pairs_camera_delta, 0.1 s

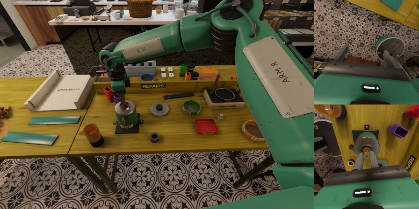R -156 -21 617, 0 73 69, -20 -67 71, 20. L -616 120 312, 0 72 70, 99 -12 12, 110. Base. Head -10 44. Camera 579, 0 -72 -70

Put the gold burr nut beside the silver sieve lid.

R: position x=+1 y=+1 z=-1 rotation rx=+0.0 ry=-19.0 rz=-17.8 grip=-20 | L: position x=+1 y=+0 z=+0 rotation rx=+0.1 ry=-0.1 rz=+0.1 | head pan=+0.1 tilt=+0.0
